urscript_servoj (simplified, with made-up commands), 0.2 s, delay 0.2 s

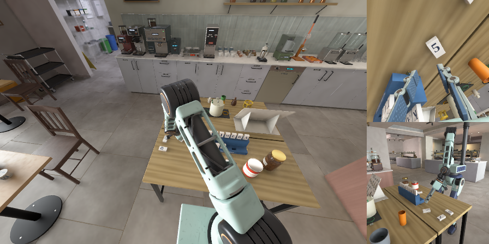R joints -38 57 -5 98 -69 28 -33, 574 198 85, 46 -28 -84, 71 69 16, 47. Torso joints 379. Base. Camera 0 145 821, 70 9 -71, 13 -99 0
servoj([-0.6583, 1.0003, -0.0890, 1.7118, -1.1979, 0.4822, -0.5747])
rq_move(168)
set_torso([0.379])
set_base([0.000, 0.000, 0.0000])

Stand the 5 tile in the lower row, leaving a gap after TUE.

servoj([-0.8638, 1.1501, -0.2006, 1.6311, -1.3609, 0.5880, -0.4711])
set_base([0.000, 0.000, 0.0003])
